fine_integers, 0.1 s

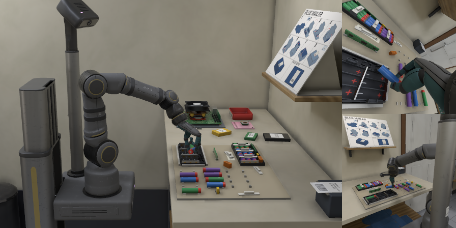R 406 49 72, -3 -7 -100, 88 -47 1, 6, tips 13 26 104, 14 51 105, 6 37 53. Base. Camera 264 -1561 668, 3 96 -27, 100 -3 1
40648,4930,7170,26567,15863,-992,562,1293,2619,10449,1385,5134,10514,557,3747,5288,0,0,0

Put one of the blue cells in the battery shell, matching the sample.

41721,10571,6751,23775,19669,-1058,0,1476,4377,9845,1591,3486,9828,557,3754,5286,-1,-5,-3
